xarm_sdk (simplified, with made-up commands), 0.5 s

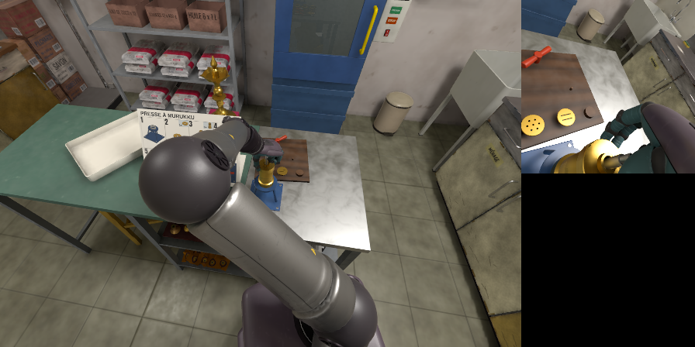R 532 70 199, -3 -1 -100, 48 -88 -1, 51, tips 16 11 124, 23 77 125, 6 77 125, -10 43 55, -22 42 51. Base. Head -6 52. Camera 16 148 810, 61 -7 -79, -10 -99 0
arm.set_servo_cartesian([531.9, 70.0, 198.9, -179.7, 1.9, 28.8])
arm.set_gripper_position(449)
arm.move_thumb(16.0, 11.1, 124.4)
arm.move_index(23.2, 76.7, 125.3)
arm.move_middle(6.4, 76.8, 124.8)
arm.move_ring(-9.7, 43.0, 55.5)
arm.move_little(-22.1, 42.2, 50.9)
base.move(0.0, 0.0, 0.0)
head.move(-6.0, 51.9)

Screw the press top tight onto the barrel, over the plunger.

arm.set_servo_cartesian([530.3, 70.6, 197.8, -179.8, 2.8, -26.3])
arm.set_gripper_position(319)
arm.move_thumb(17.5, 36.5, 120.4)
arm.move_index(21.8, 64.9, 123.3)
arm.move_middle(6.3, 64.5, 121.8)
arm.move_ring(-9.8, 43.1, 55.1)
arm.move_little(-21.8, 42.2, 51.0)
base.move(0.1, 0.0, 0.0)
